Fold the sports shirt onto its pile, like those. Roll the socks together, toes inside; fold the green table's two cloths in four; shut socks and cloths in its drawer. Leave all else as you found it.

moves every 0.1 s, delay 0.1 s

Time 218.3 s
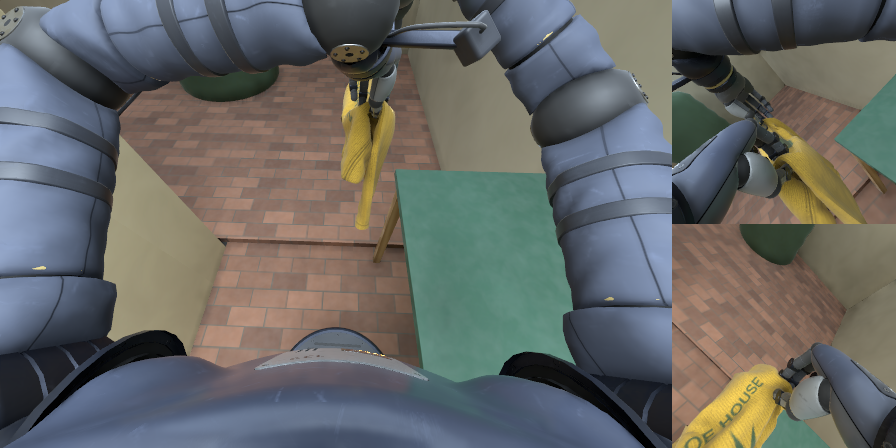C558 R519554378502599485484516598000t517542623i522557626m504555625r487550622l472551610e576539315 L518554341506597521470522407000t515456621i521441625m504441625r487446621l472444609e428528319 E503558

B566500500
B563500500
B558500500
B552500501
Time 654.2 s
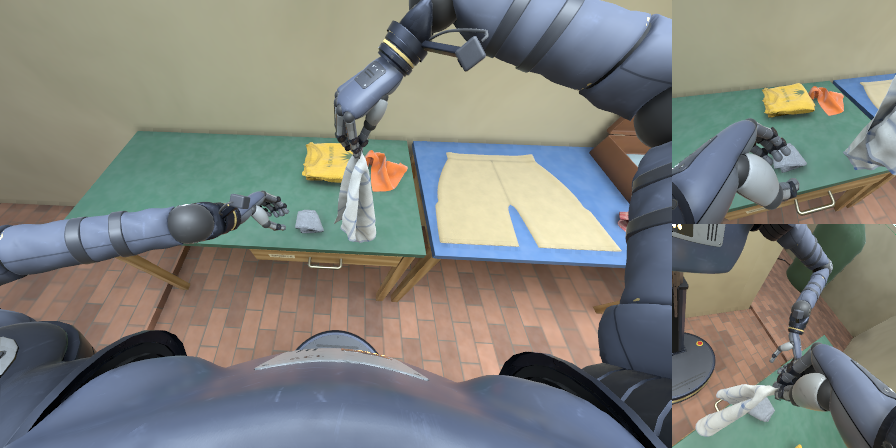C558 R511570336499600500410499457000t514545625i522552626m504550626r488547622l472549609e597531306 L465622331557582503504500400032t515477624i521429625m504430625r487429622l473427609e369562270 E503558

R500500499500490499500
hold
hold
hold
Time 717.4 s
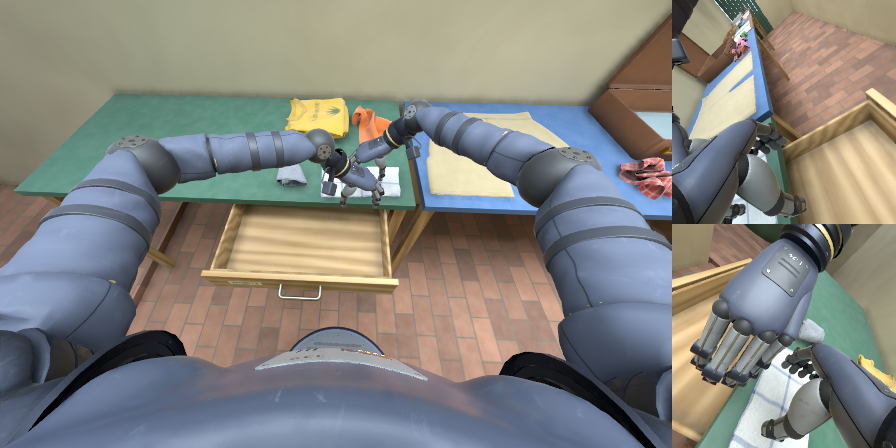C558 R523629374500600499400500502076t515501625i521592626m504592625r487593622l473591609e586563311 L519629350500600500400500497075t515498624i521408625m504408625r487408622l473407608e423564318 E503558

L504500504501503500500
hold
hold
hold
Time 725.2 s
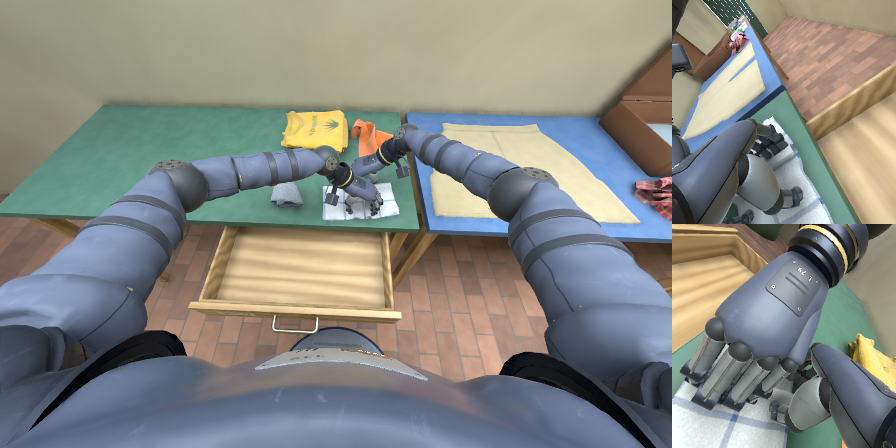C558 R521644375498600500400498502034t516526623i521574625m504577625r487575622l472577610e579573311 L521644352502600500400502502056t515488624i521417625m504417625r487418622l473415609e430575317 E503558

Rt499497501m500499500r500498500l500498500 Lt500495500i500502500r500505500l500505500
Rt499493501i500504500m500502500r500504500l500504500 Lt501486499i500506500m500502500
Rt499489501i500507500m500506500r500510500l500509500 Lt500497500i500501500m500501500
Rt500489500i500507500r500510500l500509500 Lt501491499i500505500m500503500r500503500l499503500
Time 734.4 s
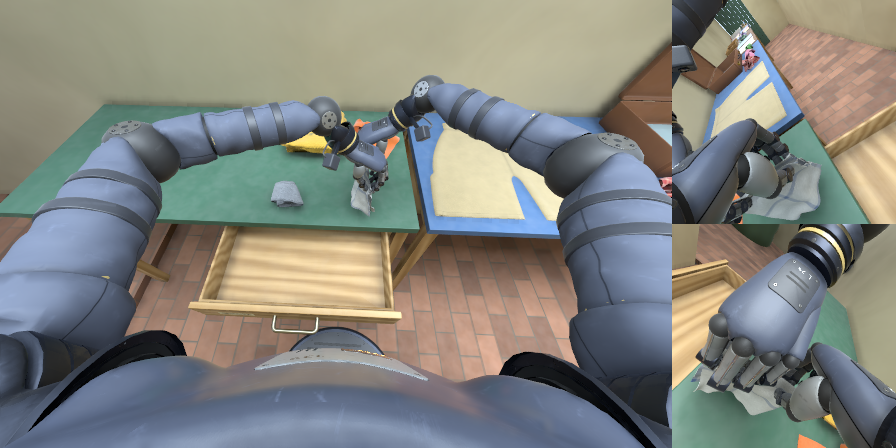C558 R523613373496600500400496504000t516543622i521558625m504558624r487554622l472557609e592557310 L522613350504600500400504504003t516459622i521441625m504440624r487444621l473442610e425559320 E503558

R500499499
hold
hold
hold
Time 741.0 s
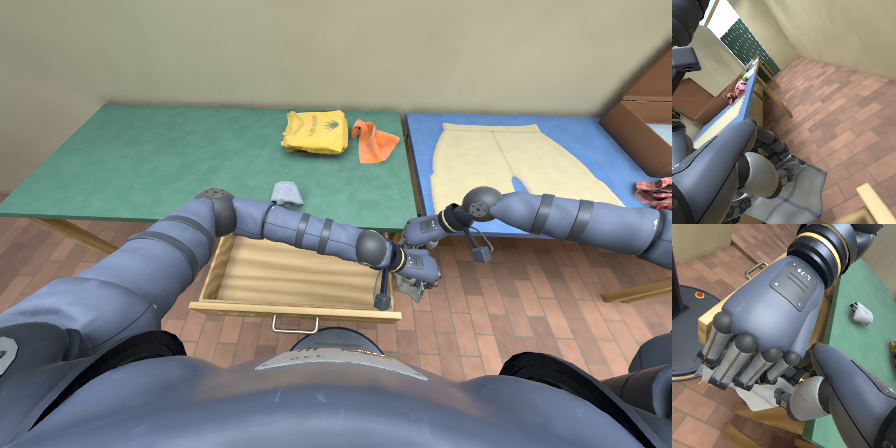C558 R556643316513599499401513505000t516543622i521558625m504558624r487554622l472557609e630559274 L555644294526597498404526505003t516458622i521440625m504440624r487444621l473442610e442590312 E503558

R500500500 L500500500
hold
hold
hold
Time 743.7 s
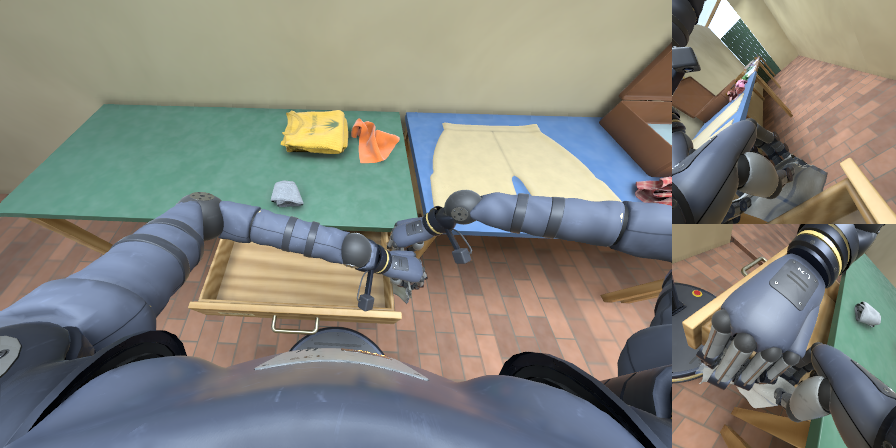C558 R549647318515599499401515505000t516543622i521558625m504558624r487554622l472557609e625560281 L547647295526597499404526505003t516458622i521440625m504440624r487444621l473442610e434590311 E503558

R487504502 L487503502
R487504501500500499500 L487504502
R488503502 L488504502
R488504502 L488504502
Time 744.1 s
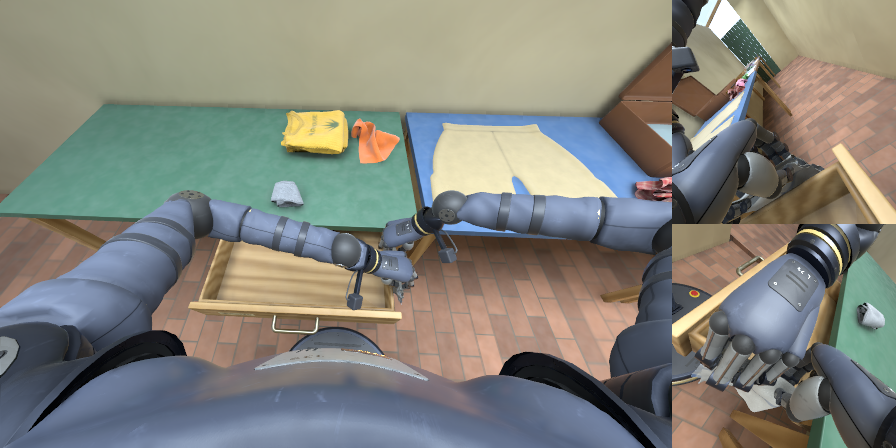C558 R543648318517599499402517505000t516543622i521558625m504558624r487554622l472557609e621562286 L542648296526597499404526505003t516458622i521440625m504440624r487444621l473442610e430589311 E503558

R488505502500500499500 L488505502
R488506501 L488506501
R488506500500500499500 L488506500
R488506500 L488506500
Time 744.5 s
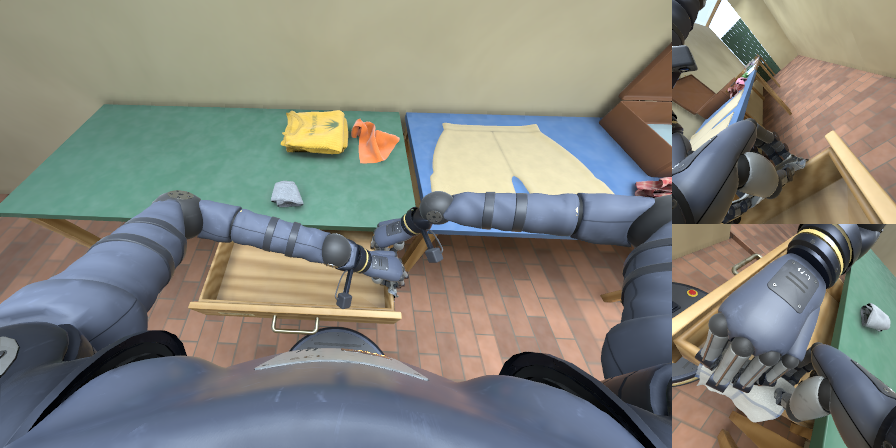C558 R538651319518598499402518505000t516543622i521558625m504558624r487554622l472557609e617564290 L537650296526597499404526505003t516458622i521440625m504440624r487444621l473442610e425588310 E503558

R488506500500500499500 L488506501
R488506501500500498500 L488507501
R488506501 L488506501
R488507500 L488507500
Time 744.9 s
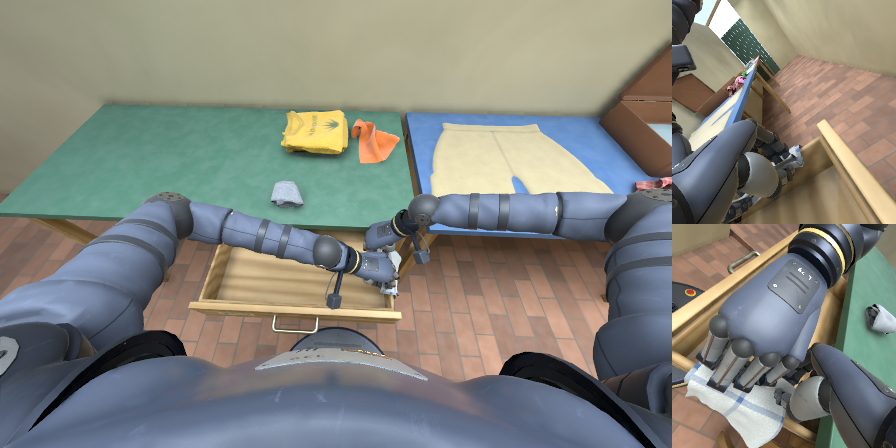C558 R533653319520598498402520505000t516543622i521558625m504558624r487554622l472557609e613566294 L532653297526597499404526505003t516458622i521440625m504440624r487444621l473442610e421588309 E503558

R490507500m500497500 L490507500
R492508500 L492508500
R493508501i500492497 L493509501
R493509500t501509497m500497499l500499500 L493509501
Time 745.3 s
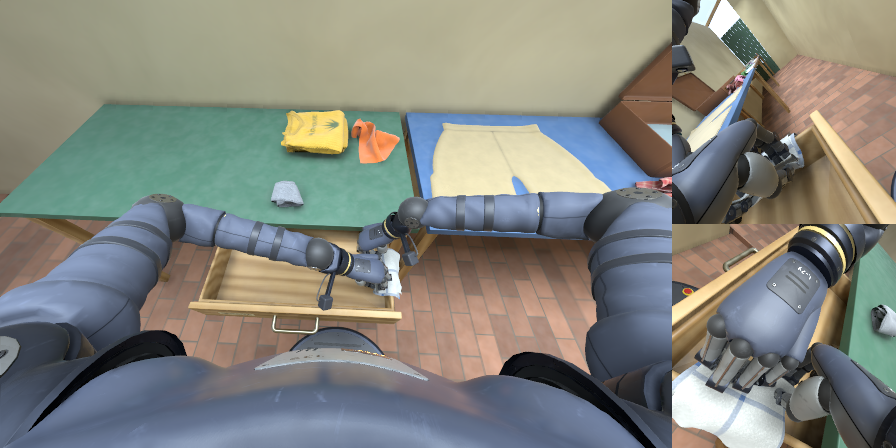C558 R529656320520598498402520505000t516543622i521558625m504558625r487554622l472557609e609569296 L528656297526597499404526505003t516458622i521440625m504440624r487444621l473442610e418588308 E503558

R493509500 L493509500
R492509500 L493509500
R492508501e491503506 L492508500
R493508501t500510496m500496498r500499500 L492508500
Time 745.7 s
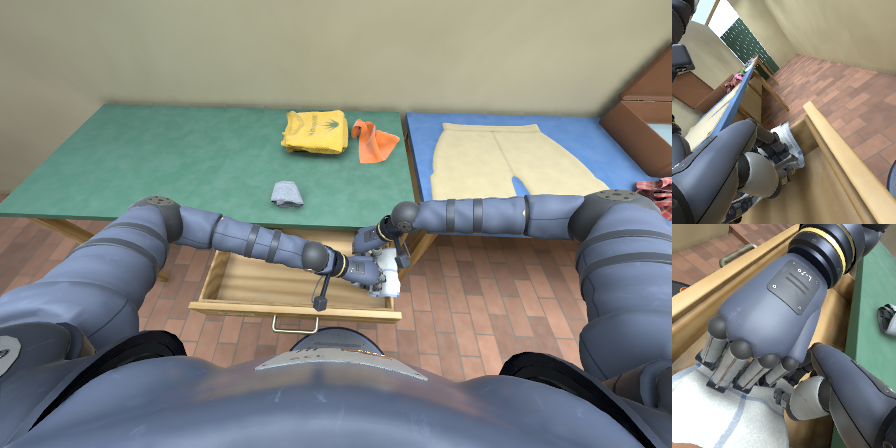C558 R526660320520598498402520505000t516543622i521558625m504558625r487554622l472556609e606572298 L525660297526597498404526505003t516458622i521440625m504440624r487444621l473442610e416588307 E503558

R492507500 L491508501
R491507500 L491508501
R490507500 L491507501
R490508500 L490507500
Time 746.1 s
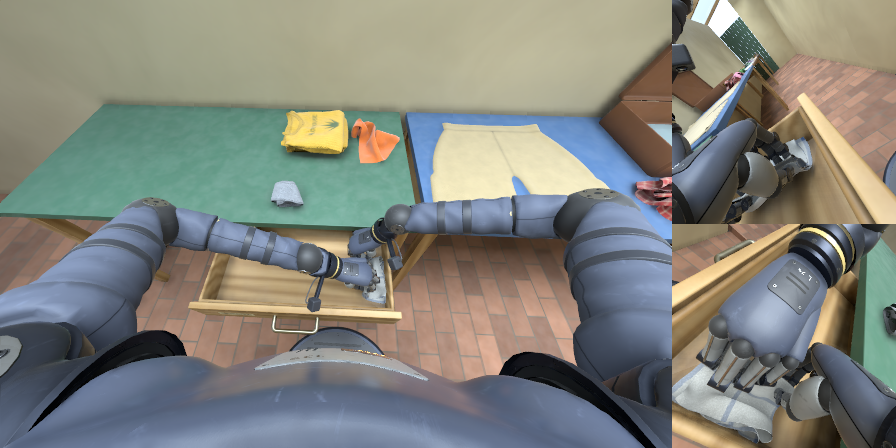C558 R522663320520598498402520505000t516543622i521558625m504558625r487553622l472556609e602574300 L521663297526597498404526505003t516458622i521440625m504440624r487444621l473442610e414588306 E503558

R490508501 L490507500
R490506501 L490507501
R490504501 L490504501
R489502500 L489502501
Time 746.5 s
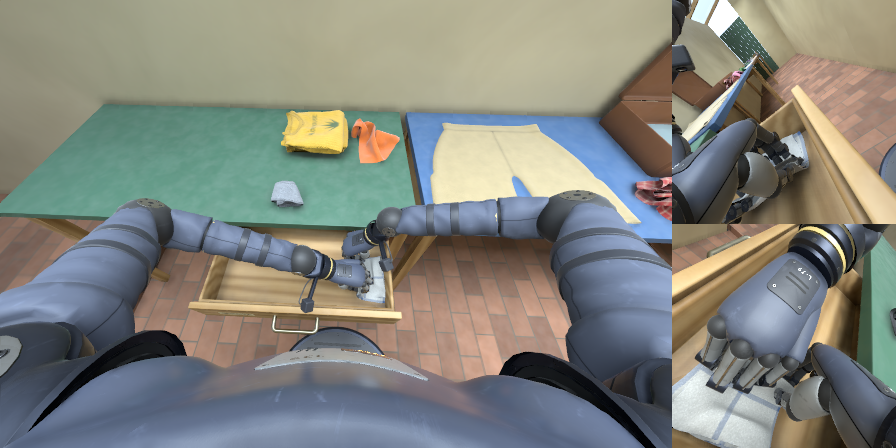C558 R518667320520598498402520505000t516543622i521558625m504558625r487553622l472556609e598576301 L517667297526597498404526505003t516458622i521440625m504440624r487444621l473442610e412587305 E503558

R488501500501500501500 L489501500
R488500501 L488500500
R489500501500500501500 L488500500
R489500501500500501500 L488501501
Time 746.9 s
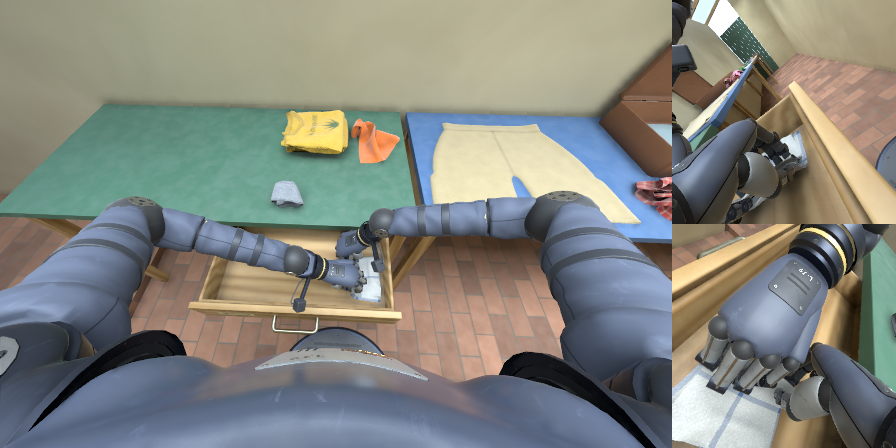C558 R513667320519598499402519505000t516543622i521558625m504558625r487553622l472556609e595578302 L512667298526597499404526505003t516458622i521440625m504440624r487444621l473442610e409585305 E503558

R489501500500500502500 L489501501
R489500500 L489501500
R493500500 L493500500
hold
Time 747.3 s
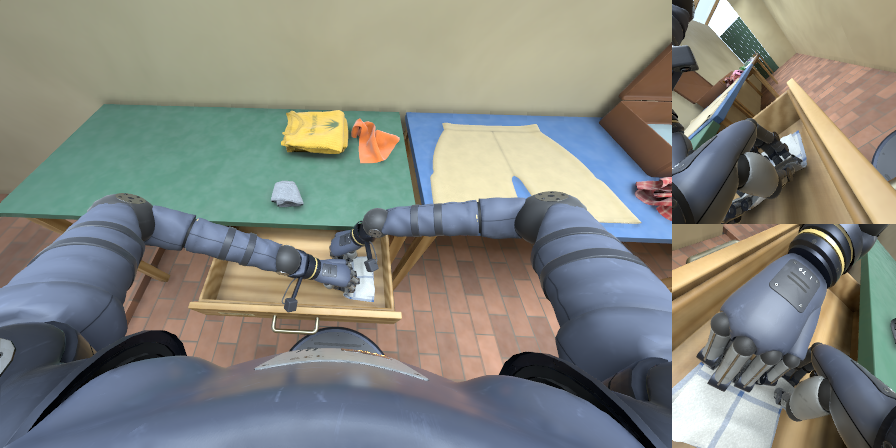C558 R508668321518598499402518505000t516543622i521558625m504558625r487553622l472556609e592580303 L507667298526597498404526505003t516458622i521440625m504440624r487444621l473442610e406583304 E503558

hold
hold
hold
R493500500 L493500500
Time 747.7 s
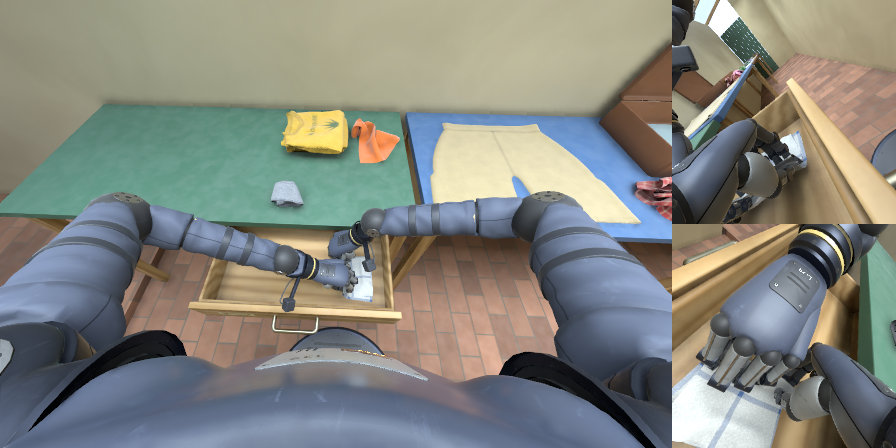C558 R508668321517598499402518505000t516543622i521558625m504558625r487553622l472556609e591580303 L506667298526597498404526505003t516458622i521440625m504440624r487444621l473442610e405582304 E503558

R486500501 L485500501500500499500
R482500501500500499500 L482500501
R481500501e482500507 L482500501500500498500
R482500501500500499500 L483500501
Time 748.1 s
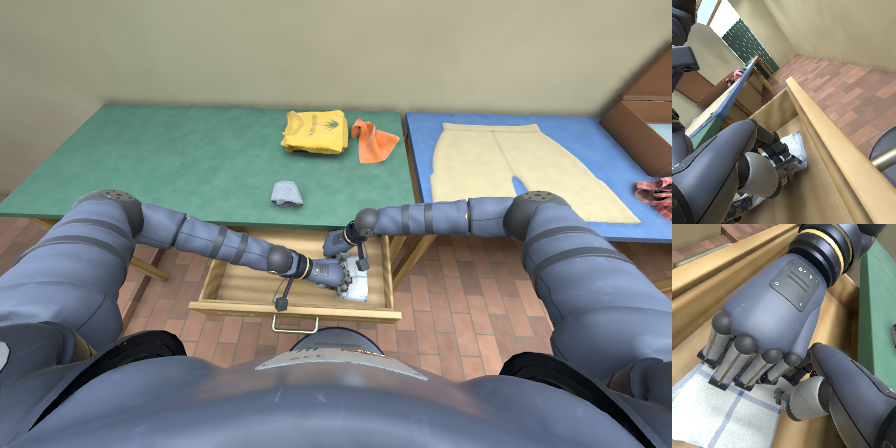C558 R503668321518598499402518505000t516543622i521558625m504558625r487553622l472556609e587581305 L502668298527596498404527505003t516458622i521440625m504440624r487444621l473442610e402580304 E503558

R483500501500500499500 L482501501500500499500
R483500500500500499500 L482501501500500499500
R482500501 L482500501500500498500
R482500501500500499500 L482500501
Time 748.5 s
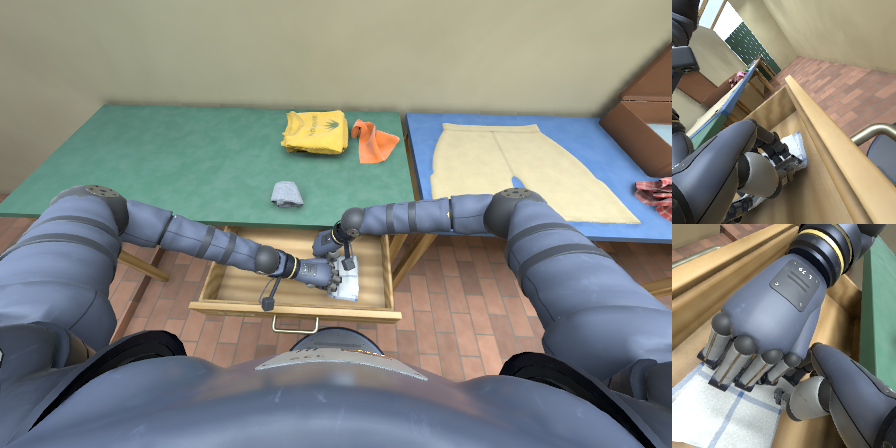C558 R495668321519598498402519505000t516543622i521558625m504558625r487553622l472556609e580582307 L494668299529596499404529505003t516458622i521440625m504440624r487444621l473442610e399576303 E503558

R482500501500500498500 L482500501499500499500
R481500501500500497500 L481501501499500498500
R480501501500500495500 L480501501500500497500
R479501501500500494500 L479502501500500496500
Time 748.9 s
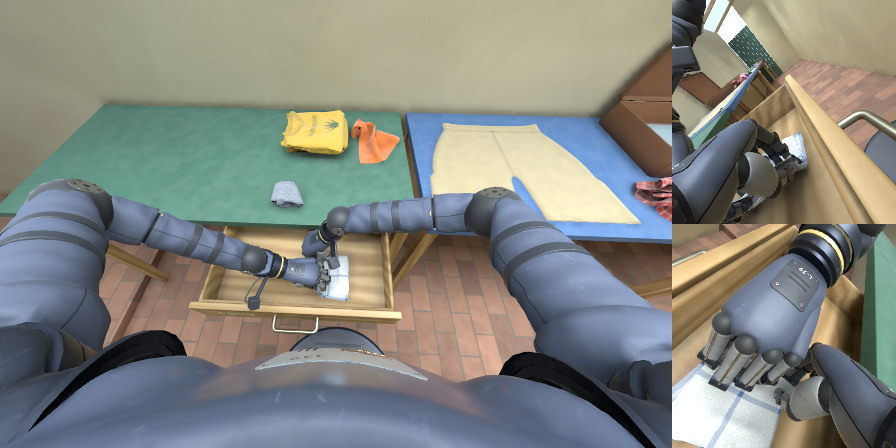C558 R488668322522597498403522505000t516543622i521558625m504558625r487553622l472556609e571583309 L486668299532595498405532505003t516458622i521440625m504440624r487444621l473442610e395571302 E503558

R478501501500500494500 L479501501500500496500e488497491
R478501501500500494500 L479502501500500497500e487499489
R479501501500500494500 L479502501499500497500e487500488
R479501501500500494500e470508495 L479501501499500496500e488500488
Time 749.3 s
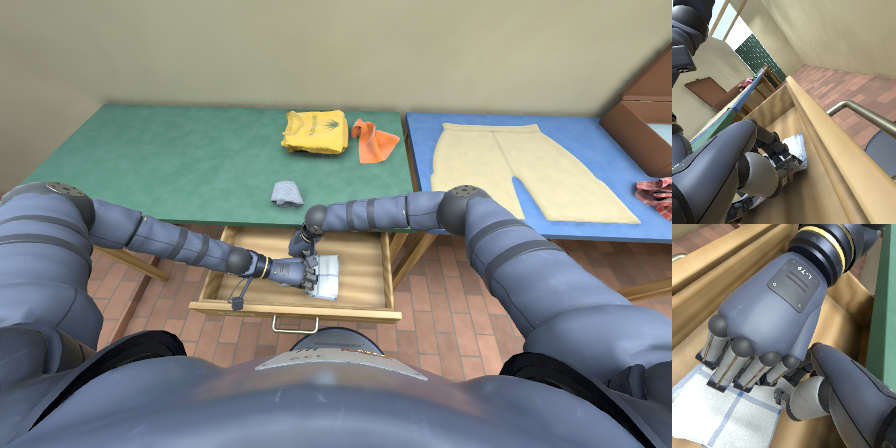C558 R479669322531595498405531505000t516543622i521558625m504558625r487553622l472556609e558583310 L478668300537593498407537505003t516458622i521440625m504440624r487444621l473442610e391570299 E503558

R478502501500500494500e471513491 L480501501500500496500e488501487
R478502500500500494500e470513489 L480501501500500496500e488502486
R480501501500499495500e471510489 L480502501500500497500e489502487
R488500500500500497500e482506493 L487501500e494501492
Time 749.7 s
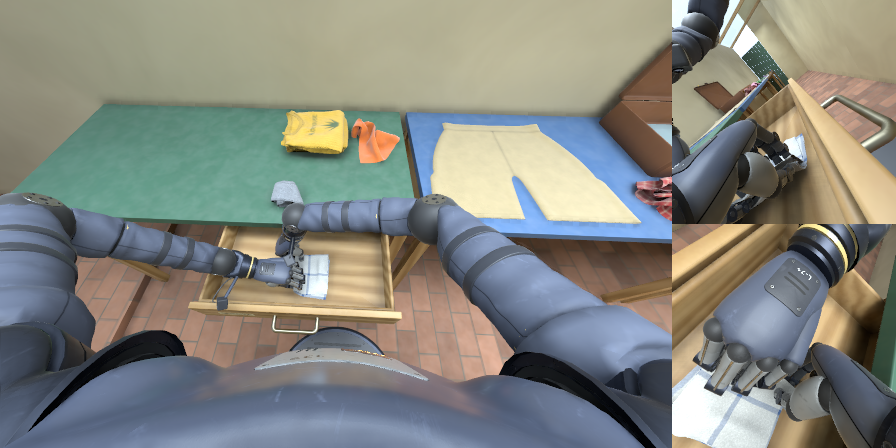C558 R470669323540592497408540505000t516543622i521558625m504558625r487553622l472556609e545587307 L469669300542591498409542505003t516458622i521440625m504440624r487444621l473442610e385570293 E503558

R496500500501500499500
hold
hold
hold
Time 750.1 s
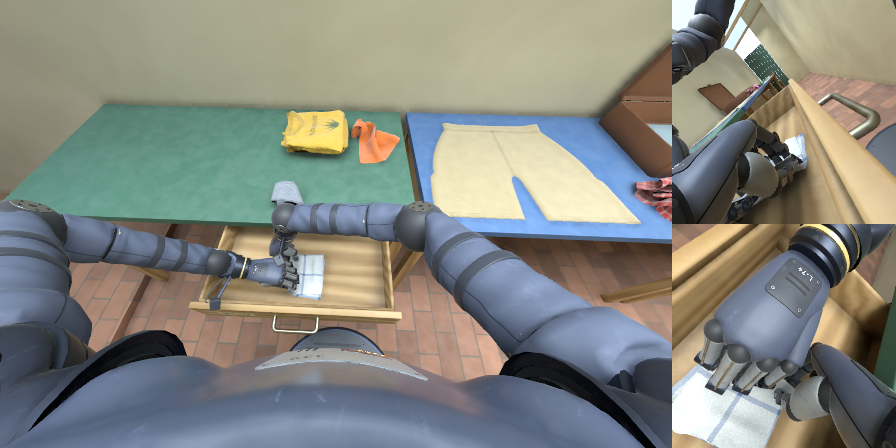C558 R467669323542591498409542505000t516543622i521558625m504558624r487553622l472556609e541589305 L466669300543590498410543505003t516458622i521440625m504440624r487444621l473442610e383570291 E503558

hold
L500500500
hold
Rt500509497m500497499 Lt500491497
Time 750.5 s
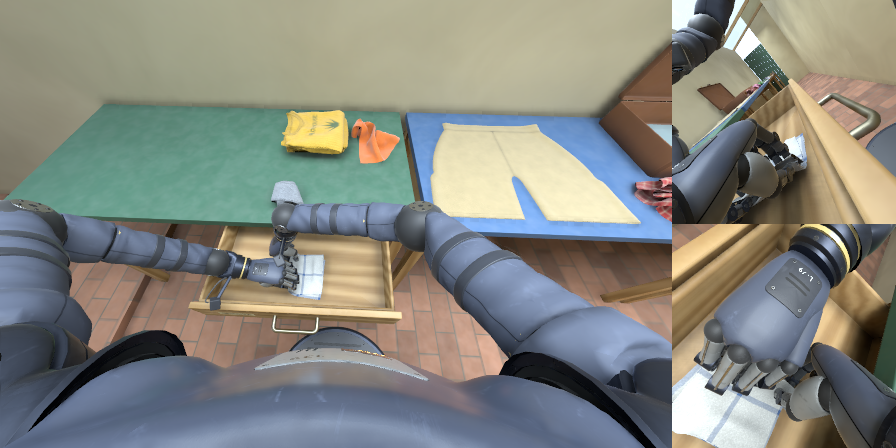C558 R467669323542591498409542505000t516543622i521558625m504558624r487553622l472556609e541589305 L466669300543590498410543505003t516458622i521440625m504440624r487444621l473442610e384570291 E503558

R499499500t500504498i499495498m500499499r500502500l500502500 L499499500t500496499i500505498m500501500r500499500l499498500
R498499500t499494501i500501500m500503500r500508500l500507500e498505497 L498499500500500499500t499506502i500499500m500497501r500494500l499493500e497501496
R497499500t499488502i500505500m500506500r500508499l500508500e498507495 L498499500t499512502i500495500m500495501r500491500l500491500e496502494
R497499500t499487503i500506501m500506501r500509500l500508500e498506496 L498499500t499513502i500494501m500495501r500492500e496501495
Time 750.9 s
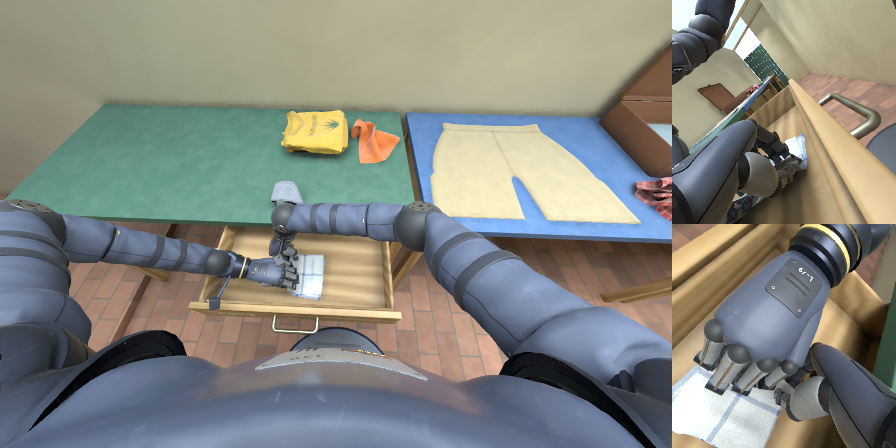C558 R467669323542591498409542505001t516542622i521558625m504558624r487556622l472558609e540589304 L465669300544590498410544505004t516460623i521440625m504440625r487442621l472440610e383570290 E503558

R498498500t499488502i500507501m500506501r500507500l500507500e498505497 L498498500t500511501i500494500m500495500r500494500l500494500e497500496
R498498500m500504501r500506500l500506500e498505496 L498499500r500496500e496500496
R498498500t500495500i500505500m500504500r500505500l500505500e498505496 L498499500t500504500i500496500m500496500r500496500l500496500e497500495
R498498500i500503500e498504497 L497499500t500504500i500496500m500496500r500496500l500496500e497500495
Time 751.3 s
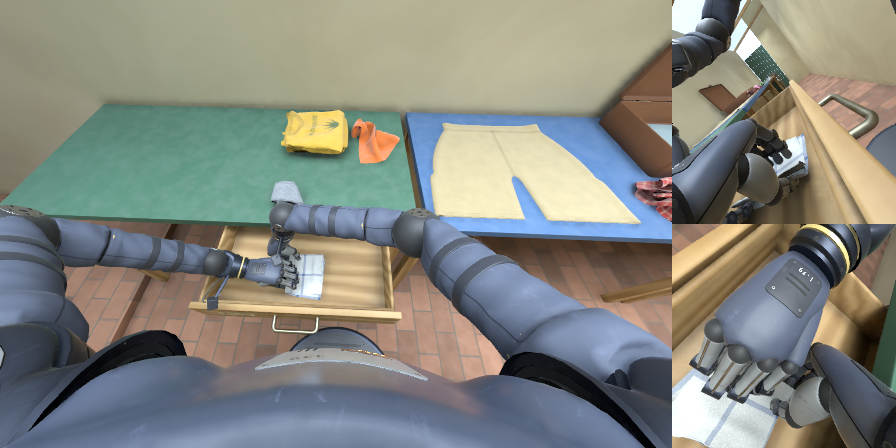C558 R465669323542591498409542505022t515528625i521565626m504565625r487566621l472568609e540592303 L464668300544590498410544505024t515473624i521434625m504434625r487433621l472431610e382571288 E503558

R498499500t500496500i500504500m500504500r500504500l500504500 L497498500t500504500i500496500m500496500r500496500l500496500e496500495
R498499500i500503500 L498498500t500504500i500496500m500496500r500496500l500496500e497500496
R498499500t500495500i500505500m500505500r500505500l500505500 L498499500t500504500i500496500m500497500r500496500l500496500e497500496
R498498500i500503500r500503500 L498499500t500505500i500496500m500496500r500496500l500496500e497500496
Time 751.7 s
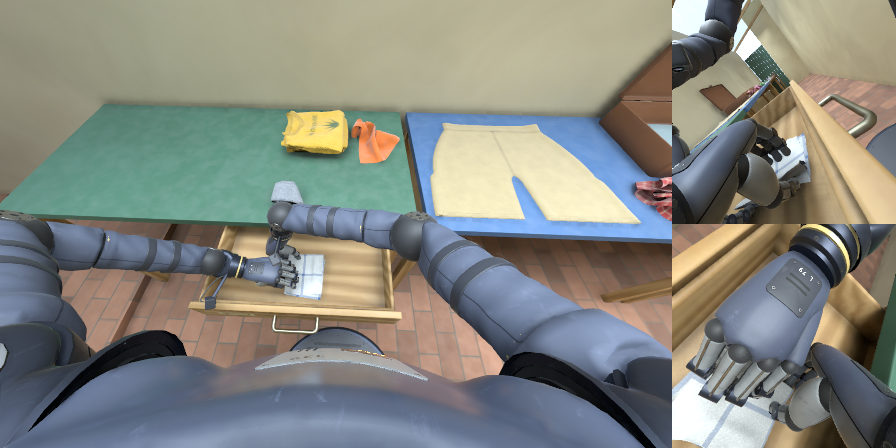C558 R465668323542591498409542505031t515524625i521570626m504570625r487570621l472572609e539593302 L463668300544590498410544505033t515477624i521429625m504429625r487429621l473427610e380571286 E503558

R498498500t500495500i500504500m500505500r500505500l500505500 L498499500i500497500r500497500l500497500e498500497
R498498500i500503500r500503500 L498498500e498498498
Le499499499
hold
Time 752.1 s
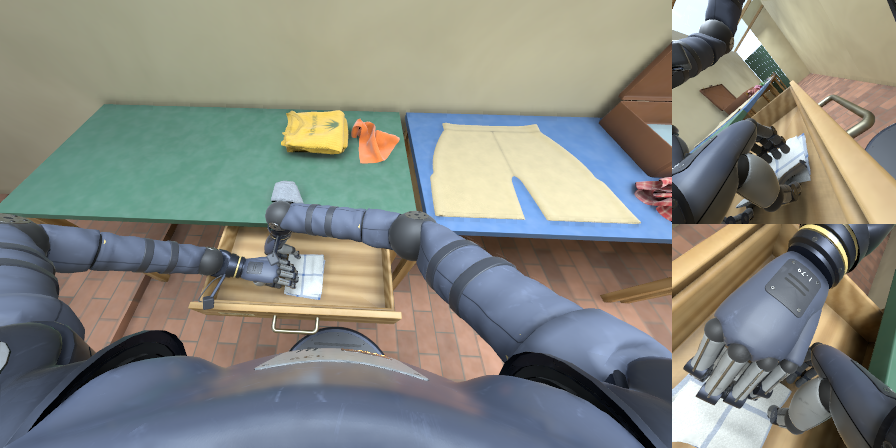C558 R464667323542591498409542505040t515519625i521574626m504575625r487575621l472577609e538592302 L462667300544590498410544505041t515481624i521425625m504425625r487425621l473423610e379571285 E503558

hold
R499499500 L500499500
R498493500500500501500 L498492500500500501500e496495496
R496485500500500503500 L496485500500500502500e491488492
R495481500500500503500 L495482500500500503500e490487490
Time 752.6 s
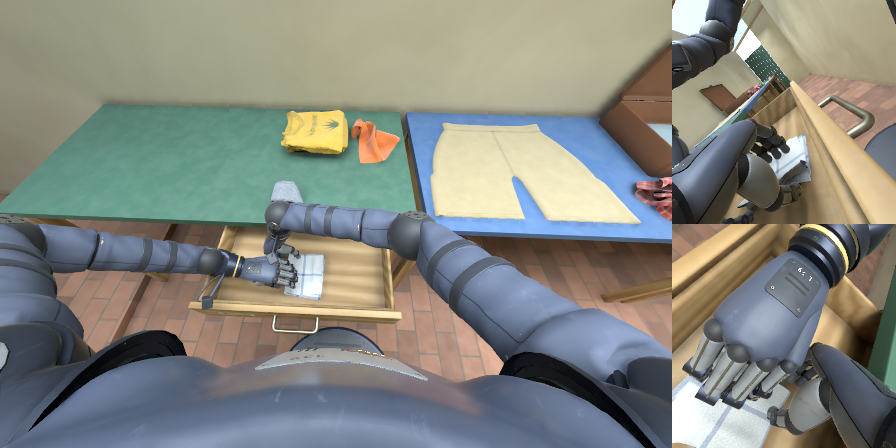C558 R463666323541591498409542505042t515518625i521575626m504575625r487576621l472578609e538592302 L462666300544590498410544505042t515482624i521425625m504425625r487424621l473423610e379570284 E503558

R496481500500500504500 L495481500500500503500e490488489
R502478500500501506500 L495478501500499502500e490487488
R509474500500501507500i500501500r500501500 L496475502500498501500t500499500e488486484
R513471500501501508500 L497474502500497501500e489486484
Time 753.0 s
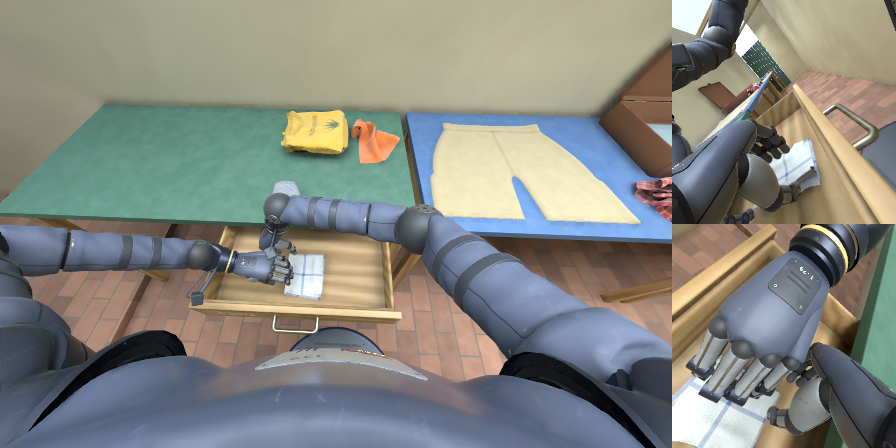C558 R462658323535594498407535505042t515518625i521575626m504575625r487576621l472578609e543590305 L460658301540592498409540504042t515482624i521425625m504425625r487424621l473423610e374564279 E503558

R513472499501501508500t500499500m500501500l500501500 L497474501500497501500e490486484
R512472499500501508500 L497474501500497501500e490487482
R512472500500501508500r500501500 L497474502500497501500e491490481
R512472500500501508500 L496474502500497501500e491490480
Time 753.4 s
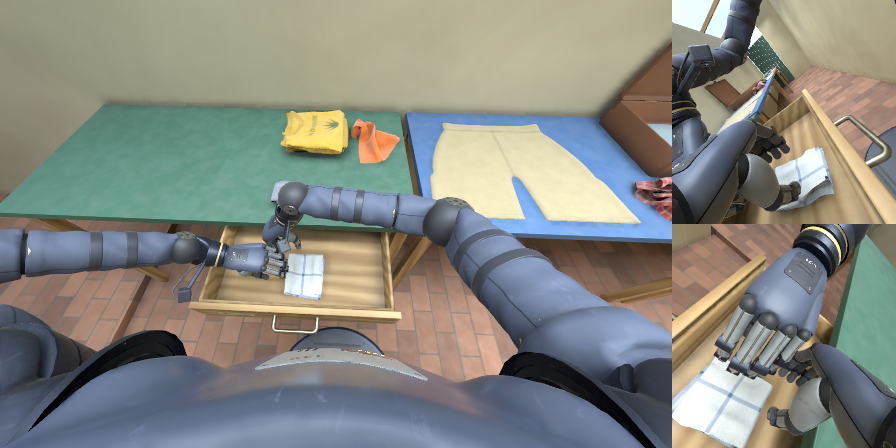C558 R466646323524597499403524507043t514518625i521576626m504576625r487577621l472579609e556588307 L458646301539592500408539500041t515481624i521425625m504425625r487424621l473423610e369558272 E503558

R514474500500501507500t501499500i500501500m500501500l501501500 L497474502500497501500t500499500r500501500l500501500e492491480
R519479505500501505500 L497479502499498501500i500501500m500501500
R524485511500500504500r500501500 L498484503499499501500i499500500
R526489515499499503500t500499500 L498487504500499501500i500501500
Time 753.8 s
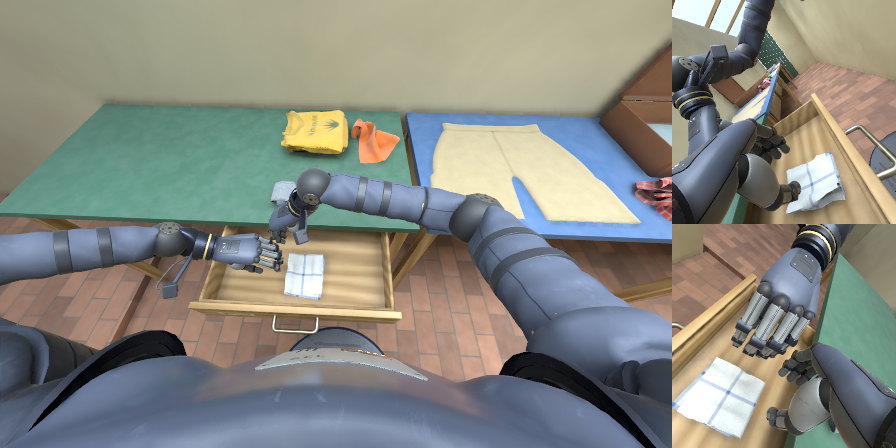C558 R472635324514599499401514508045t515517625i521577626m504577625r487577621l473580609e567586308 L456636302537593502407537496040t515480624i521425625m504425625r487425621l473423610e366554264 E503558

R527489515500498503500i500501500m500501500l500501500 L498487504500498501500r500501500
R527489514500498502500 L498487503i500501500
R527488514500498502500t500499500 L498486503500498500500i500499500l500501500
R527488515500499502500 L498486503500498500500t500495500i500502500m500501500
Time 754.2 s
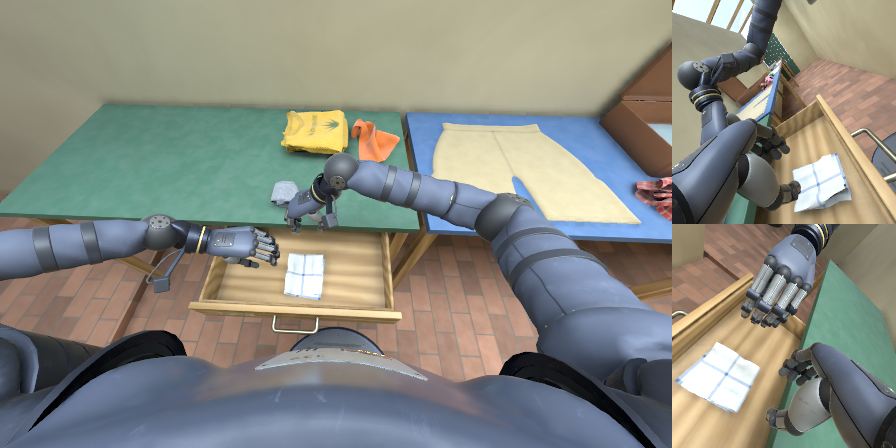C558 R483630330509600500401509506046t515516625i521578626m504578625r487578621l473580609e578584306 L455630304536593502407536494039t515480624i521426625m504426625r487426621l473424610e365552261 E503558

R528488515500499503500t500499500i500501500r500501500 L498487503500498501500t499500500i500499500m501500500
R528489514500499503500 L498487504t500496500i500503500m500501500
R527489514500499502500t500499500m500501500l500501500 L498486503500499501500t500501500i500501500m500501500r500501500
R527488514500498502500 L498486503500498501500t500501500
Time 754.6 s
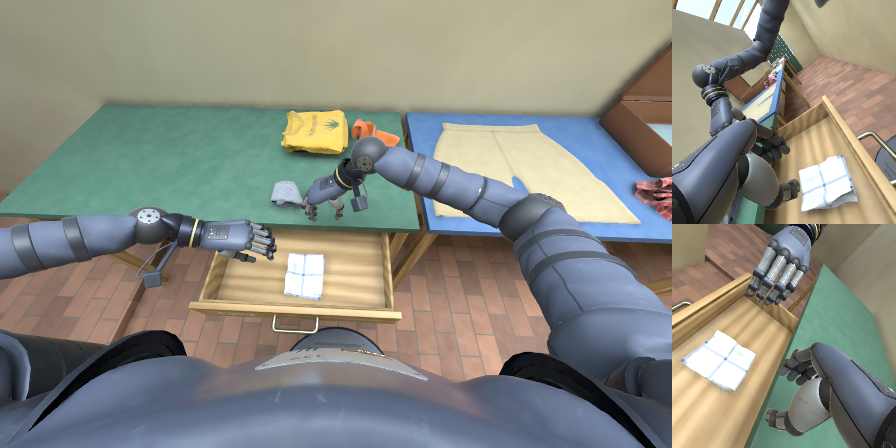C558 R495625336505600500400505505048t515516625i521578626m504578625r487579621l473581609e588582304 L455625305535594503407535492037t515478624i521426625m504426625r487426621l473424610e364551258 E503558

R527488514500498502500t500499500i500501500r500501500 L498487503l500501500
R527489515500499503500 L498487503500498500500t500501500
R527490515500499502500t500499500m500501500l500501500 L498487504
R525494519501498501500 L498489504500498500500
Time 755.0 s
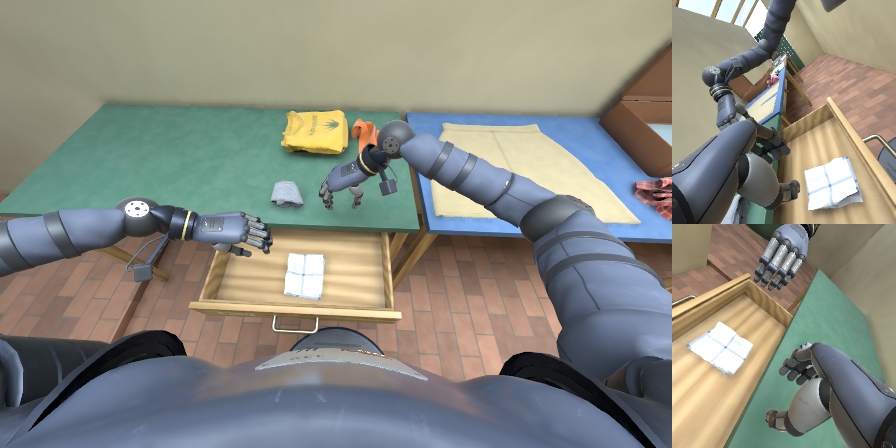C558 R506620342501600500400501502049t515515625i521579626m504579626r487579621l473581609e596579301 L454619307534594504407534489036t515479624i521428625m504427625r487427621l473425610e364550254 E503558

R521498524503498500500t500499500i500501500r500501500 L498492503t500499500
R520502527504498499500 L498494503500499500500m500501500
R520502527504498499500t500499500l500501500e501494502 L499494504500498500500
R521501527504498500500e501494502 L499493504
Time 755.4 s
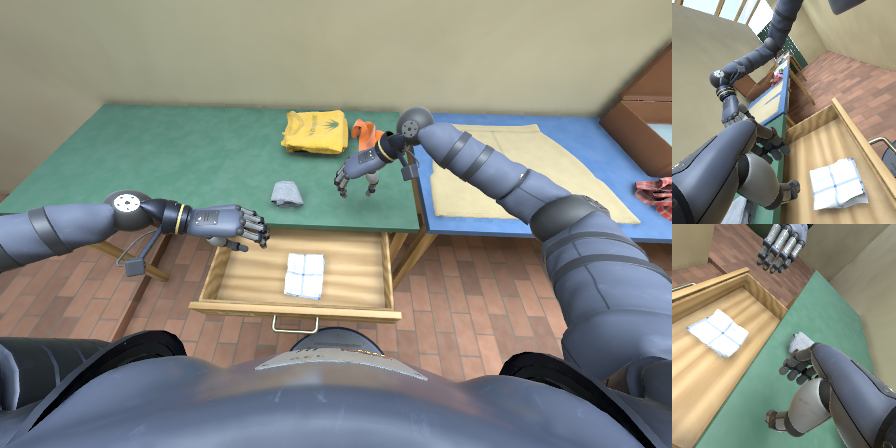C558 R516619352500600504400500499051t515514625i521580626m504580626r487580621l473582609e598578301 L453615308534594505407534487036t515478624i521428625m504428625r487427621l473425610e363550252 E503558

R521501526504498500500t500499500m500501500r500501500e500495502 L499493503500498500500r500501500l500501500
R521502526505498499500 L499493503i500501500
R520502527505498499500t500499500i500501500l500501500 L499493503500498500500
R520502527504499499500 L498493503
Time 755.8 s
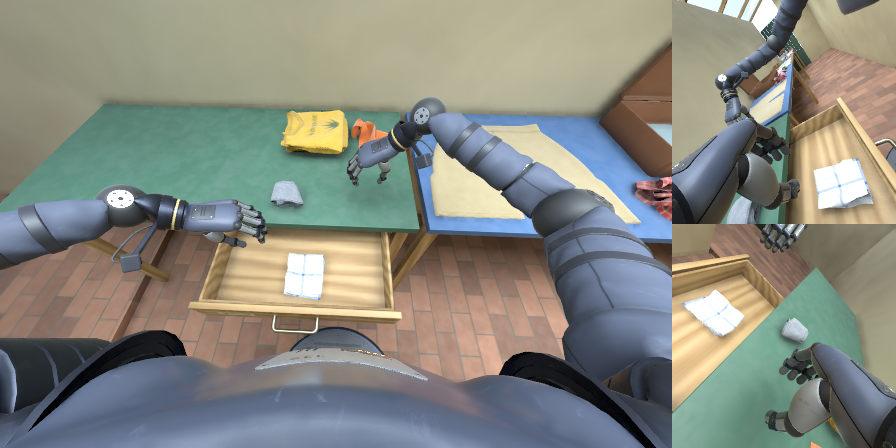C558 R525619364501600510400501496052t515513625i521580626m504580626r487581621l473583609e597576302 L452612310534594506407534485035t515478624i521428625m504428625r487428621l473426610e363550251 E503558

R521502526504499499500m500501500r500501500 L498493503500498500500
R521501526504498500500 L498494503t500495499i500502500m500501500
R521501526504498500500t500499500i500501500 L499494503499498500500t500499500i500501500
R520502526504498499500 L499493503
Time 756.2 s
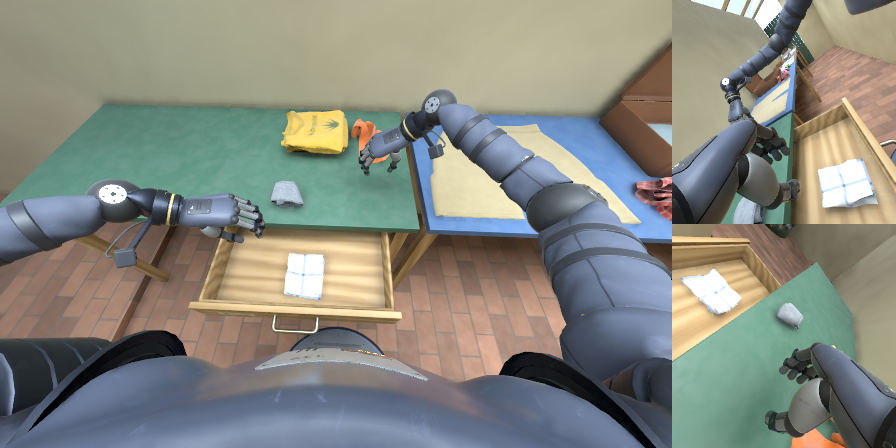C558 R534620375501599515400502494053t515513625i521581626m504581625r487582621l473584609e595574304 L451609311534594507408534483034t515477624i521429625m504428625r487428621l473426610e363549250 E503558

R518502525504498499500 L499493503500499500500i500499500
R512501516503499499500 L499496502
hold
R501499500501500500500
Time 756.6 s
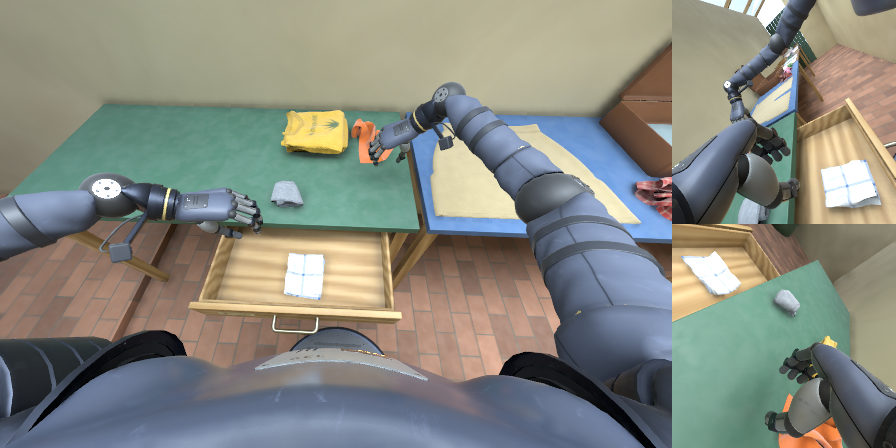C558 R541621385501598520400503492054t515512625i521582625m504581625r487582621l473584609e590572307 L451607312533594507408534481032t515477624i521429625m504429625r487428621l473426610e363549249 E503558

hold
hold
L501499501500499499500
L504496503501498498500
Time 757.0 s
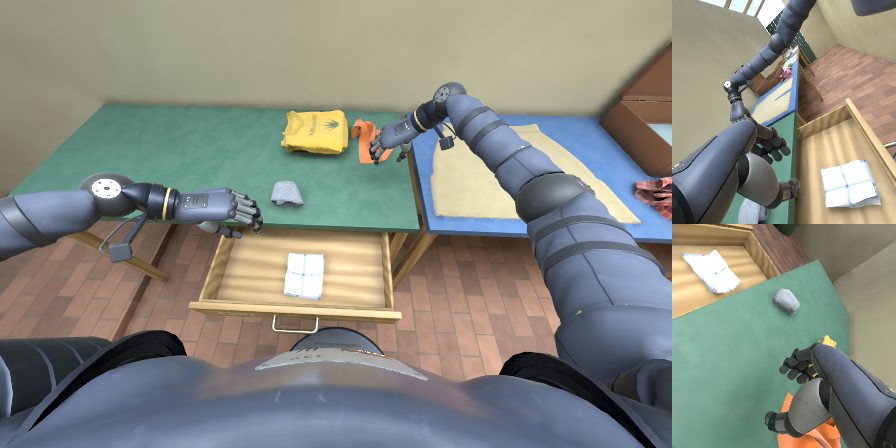C558 R541621385501598521400503492054t515512625i521582625m504581625r487582621l473584609e590573307 L451607313534594507408534481033t515477624i521429625m504429625r487428621l473426610e363549249 E503558

L507491506501497495500
L511486509502496493500
R500500500 L513482513502494491500
L514478517502492488500
